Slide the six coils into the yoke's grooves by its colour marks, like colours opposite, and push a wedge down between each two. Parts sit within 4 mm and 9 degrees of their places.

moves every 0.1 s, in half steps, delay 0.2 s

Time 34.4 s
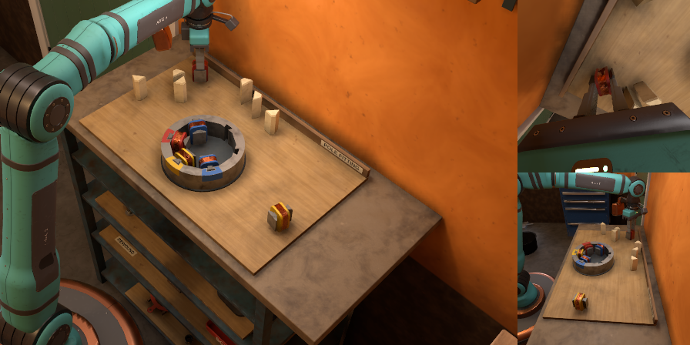C549 R469785587500600500506500400024

R500486494
R503470486500504500500
R508438460500516500500
R518410431500532500500
R525398403500554500500
R530408387502572498500
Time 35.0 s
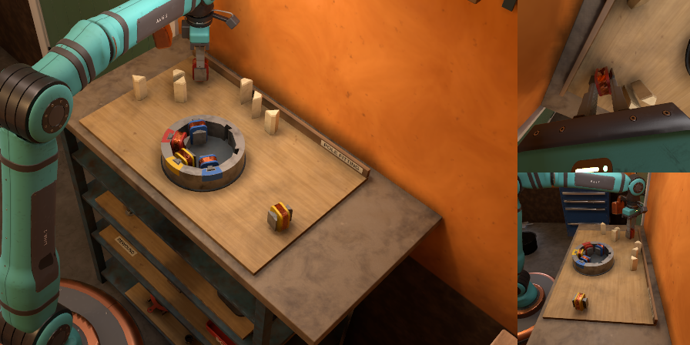C549 R469781586500600500503500400024

R530438382500582498500
R531466380500586500500
R531486380500588500500
R531494381500588500500
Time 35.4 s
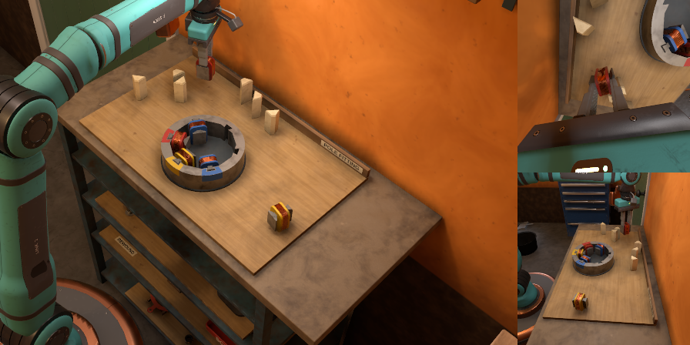C549 R474766568500600500466500406024

R530496382500588500500
R529496381500588500500
R529494381500588500500
R531494380498588499500
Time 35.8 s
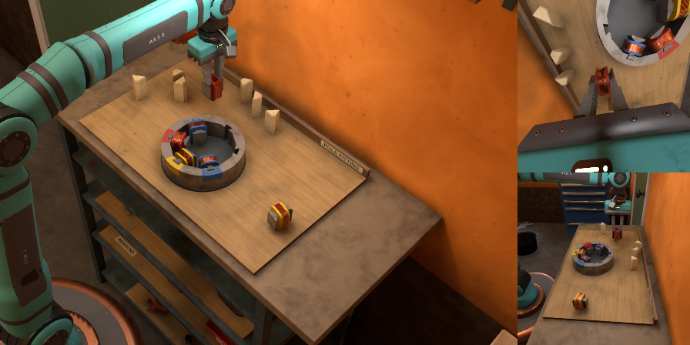C549 R480765548500600500423500436024

R529496384498586499500
R530498390499582498500
R524506405500572498500
R519514423500558498500
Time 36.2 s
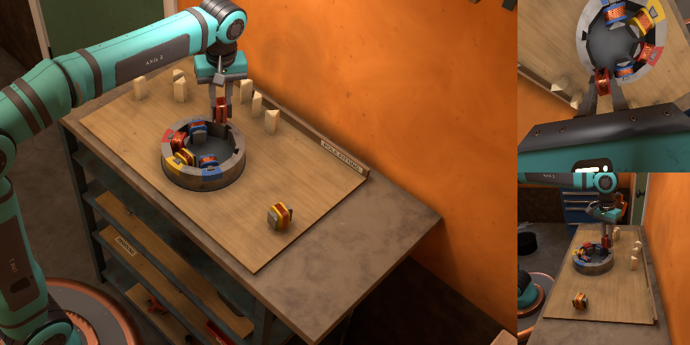C549 R485765528500600500401500484024

R513520447500538500500
R508520471500520500500
R501510487500508500500
R499502496
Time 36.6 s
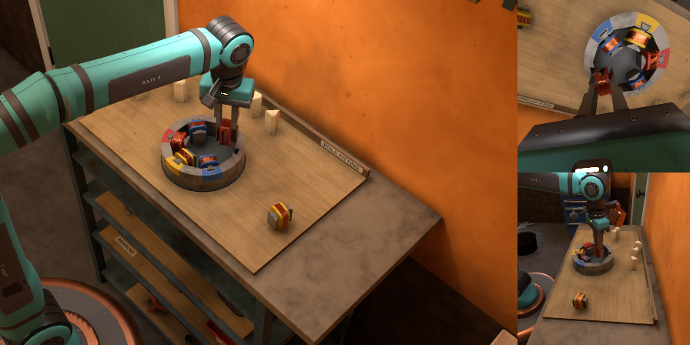C549 R489768513500600500402500521024

hold
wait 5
R498502499
R498508499
R498518499
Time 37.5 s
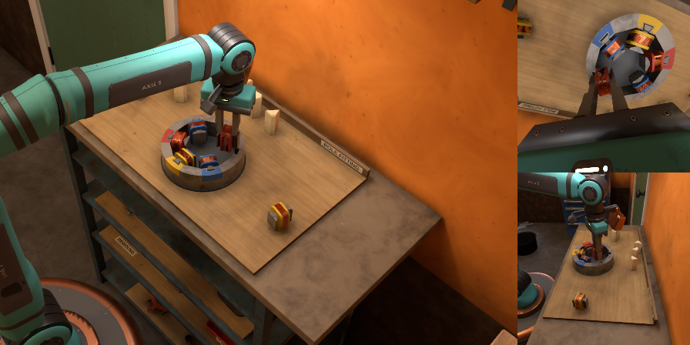C549 R489770512500600500403500524024

R498524499
R498534499
R498542499
R498546499
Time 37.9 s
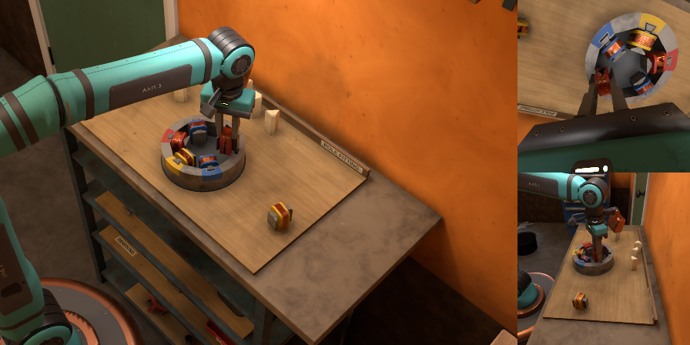C549 R489773512500600500403500524024

R500544498
R498532499
R500520498
hold
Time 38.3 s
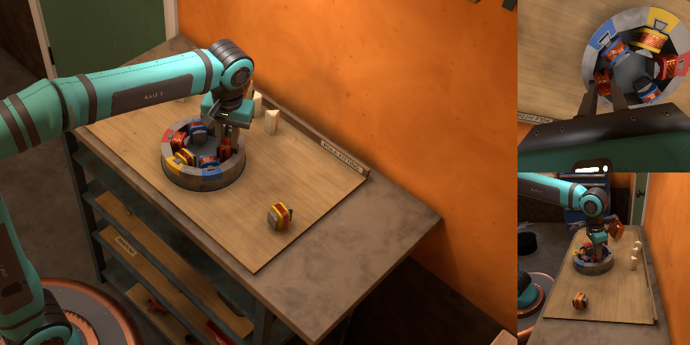C549 R489781512500600500403500524024

hold
hold
R498500499498500500520
hold
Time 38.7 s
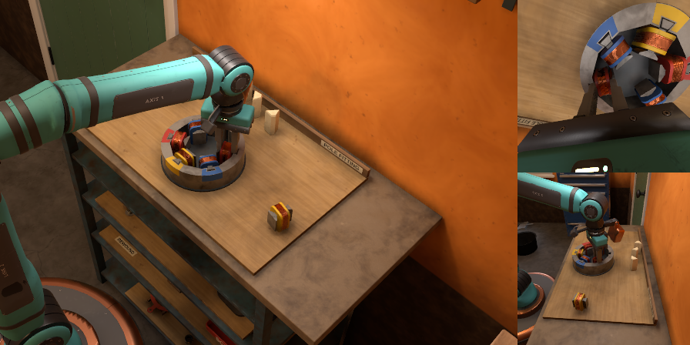C549 R489784512500600500403500524024

hold
hold
R500492498
R500480498
R507472486502496500500
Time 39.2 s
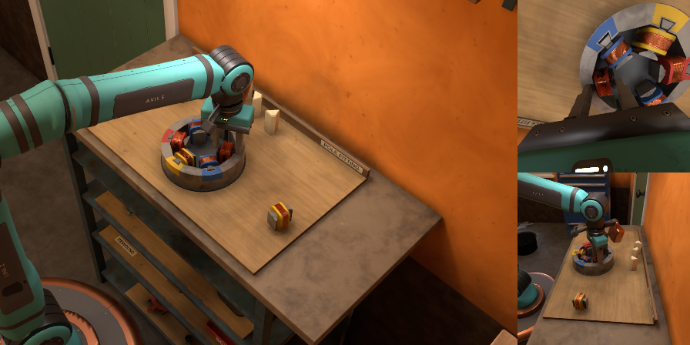C549 R489784512500600499403500524044

R522468466502488500500
R544472436502474500500
R563482408500456500500
R577492387500440500500
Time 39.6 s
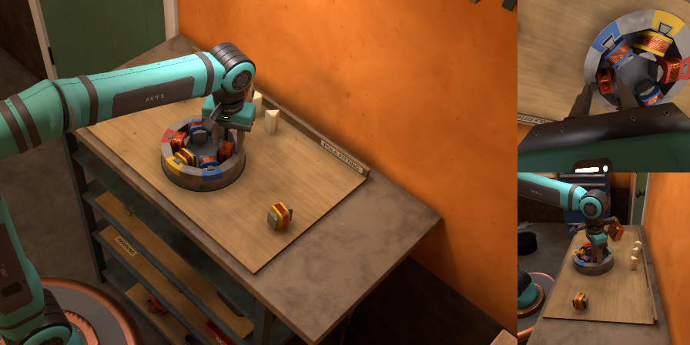C549 R490780510500600500402500522044

R583498376498432498500
R584498375498430498500
R584498377498430498500
R575498390498438500500
